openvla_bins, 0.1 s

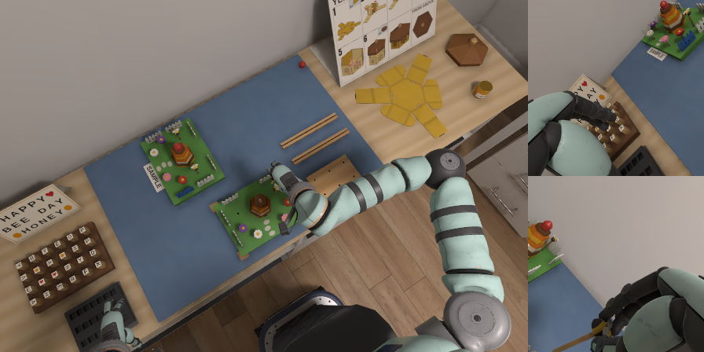R 33 1 940, -13 -3 99, -50 -86 -9, 11, tips 13 25 105, 21 50 106, 5 47 105. L -292 317 787, 0 32 95, 53 80 -28, 81, tips 13 10 103, 18 -89 104, 3 -89 105. Base. Camera 1098, 0 -32 -95

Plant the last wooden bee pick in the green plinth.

111 136 126 130 129 128 30 128 128 128 128 128 128 128 128 128 128 128 128 128 128 128 255 128 128 128 128 128 128 128 128 128 128 128 128
